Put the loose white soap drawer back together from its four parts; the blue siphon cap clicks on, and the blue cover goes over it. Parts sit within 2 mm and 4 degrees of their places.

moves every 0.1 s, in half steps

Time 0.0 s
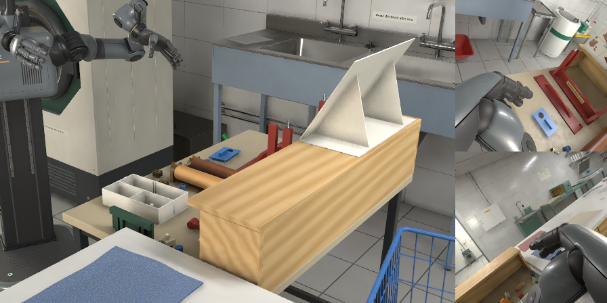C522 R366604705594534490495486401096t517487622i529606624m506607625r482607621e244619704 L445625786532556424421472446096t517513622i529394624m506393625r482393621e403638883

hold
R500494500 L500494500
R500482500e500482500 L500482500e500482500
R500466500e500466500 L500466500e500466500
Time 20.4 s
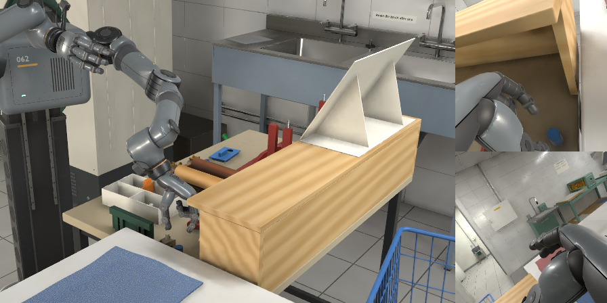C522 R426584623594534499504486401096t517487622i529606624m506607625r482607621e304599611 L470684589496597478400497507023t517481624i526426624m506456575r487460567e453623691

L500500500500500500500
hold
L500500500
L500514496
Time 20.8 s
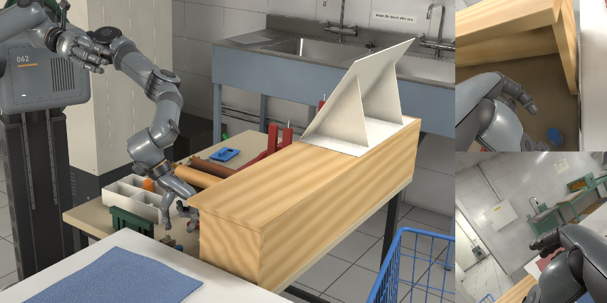C522 R426584623594534499504486401096t517487622i529606623m506607625r482607621e304599611 L470684589496598478400497507023t517481624i526426624m506456575r487460567e453623691

L501532492498500499500t500498500e488500488
L500544489e481502483
L498548488t500493499i499505500m500500499r500500499e475506483
L499542491t500497500i500502501m500500501r501500500e475508483
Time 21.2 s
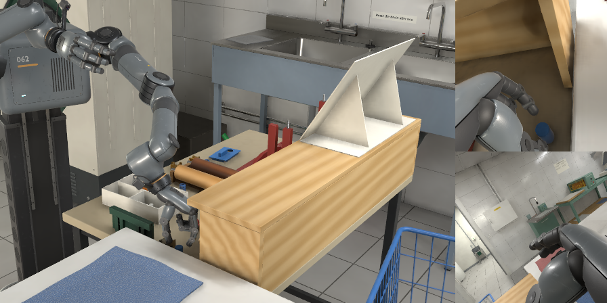C522 R426584623594534499504486401096t517487622i529606623m506607625r482607621e304599611 L470694586496597478400498508019t517477623i526428625m506456575r487460566e449624687

L499530493t500496500i500504500m500500501
L499518497t500497500i500504500m500500501
Li500505500
Lt500496500i500504500m500500499
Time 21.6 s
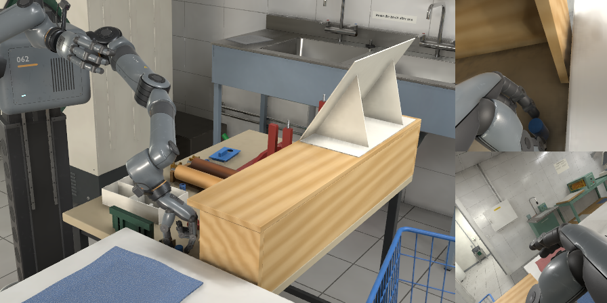C522 R426584623594534499504486401096t517487622i529606623m506607625r482607621e304599611 L470697585496597478400498508013t517474623i525433625m506456576r487460567e446625685

Li500504500
Lt500497500i500505500
Lt500497500i500505500
Lt500496500i500505500
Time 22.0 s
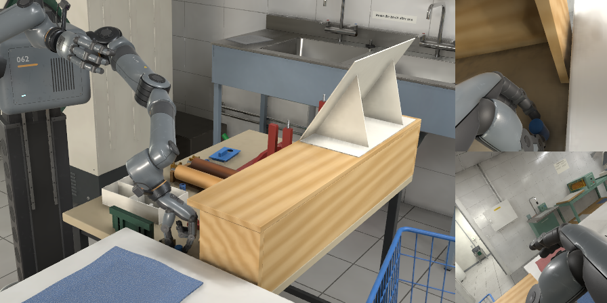C522 R426584623594534499504486401096t517487622i529606623m506607625r482607621e304599611 L470697585496597478400498508008t517471623i525437625m506456575r487460567e446625685

Lt500498499i500503499
Lt501492498i499509497m500500498r500500498
L500488500t502485495i499515494m500500497r500500497
L498470499t502482495i499516494m500500497
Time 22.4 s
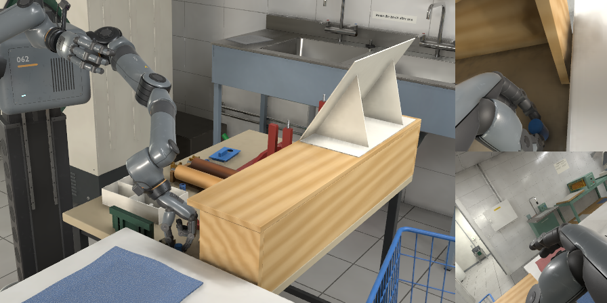C522 R426584623594534499504486401096t517487622i529606623m506607625r482607621e304599611 L470696586496597478400498508005t516470623i525440624m506456572r487460565e446625685

L495450507500504500500i499516494m500500497r500500497
L492436518500506500500m500500497r500500497
L485434541500512500500m500500497
L475440563499520502500t505484495i499516494m500500497r500500497
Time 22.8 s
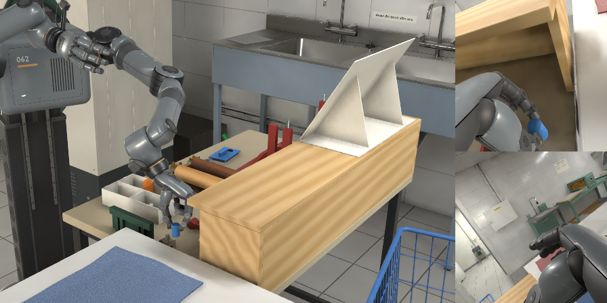C522 R426584623594534499504486401096t517487622i529606623m506607625r482607621e304599611 L467683592495597478401498515004t515468623i525440624m506456569r487460561e456621692

L468452584500526500500
L464466594500528500500m500500497r500500497
L461480596502530501500
L458490597502532501500e542490596
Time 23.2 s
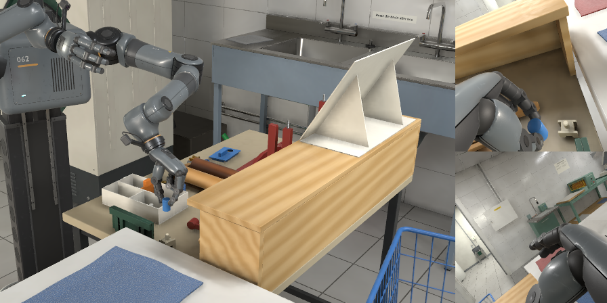C522 R426584623594534500504486401096t517487622i529606623m506607625r482607621e304599611 L460676609491597478405499532004t515468623i525439624m506456566r487460559e470616713

L458498597502530501500m500499498r500499499
L461502596502530501500
L463510593502530501500
L466516585502526501500t505484495i499517493m500500499r500499499
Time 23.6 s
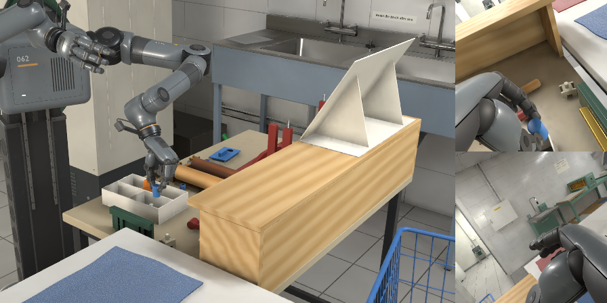C522 R426584623594534500504486401096t517487622i529606623m506607625r482607621e304599611 L451677633487597482416498554005t515468623i525439624m506455564r487459558e476613732

L473522569502522501500
L479528550501516503500
L487532529499510502500
L495534511500504500500
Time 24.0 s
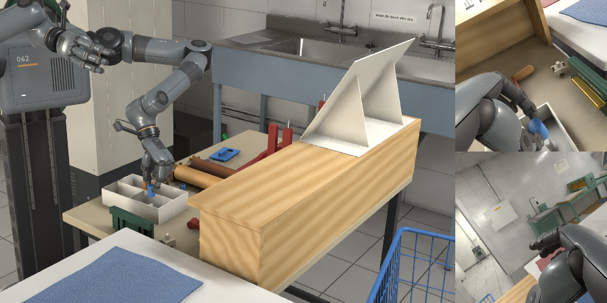C522 R426584623594534499504486401096t517487622i529606623m506607625r482607621e304599611 L447683642484597483422498563005t516469623i525440624m506455564r487458557e477611742

L499524502
L500510500
hold
hold
L500500500
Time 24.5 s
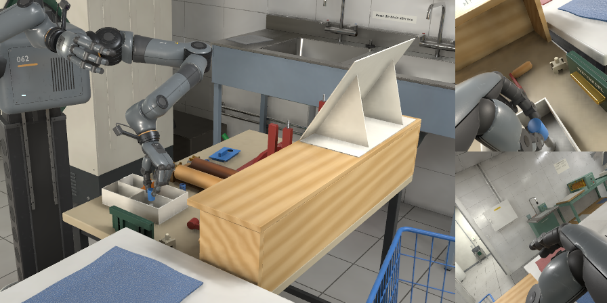C522 R426584623594534499504486401096t517487622i529606624m506607625r482607621e304599611 L447686642484597484422498563005t516469623i525440624m506455564r487458557e477613742

L500504500
L497510501
L497512503
L499510502
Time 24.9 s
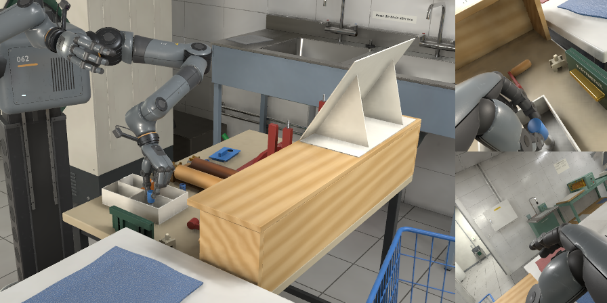C522 R426584623594534499504486401096t517487622i529606623m506607625r482607621e304599611 L447688643484597484422498563005t516469623i525440624m506455564r487458557e477614742

L499510502
L500512500
L500512500
L500512500
